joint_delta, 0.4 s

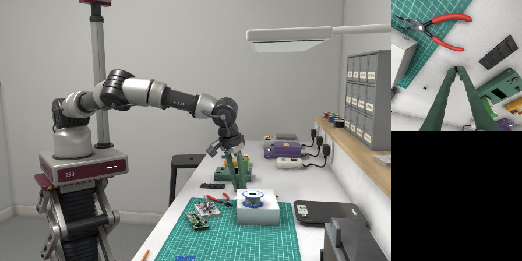R joints -4 72 56 54 -42 66 -55, 658 355 18, -5 26 -96, -99 -15 1, 6. Torso joints 170. Camera 1483 -358 390, -82 54 -17, 56 83 -2

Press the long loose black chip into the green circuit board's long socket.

R499494502495504509499498
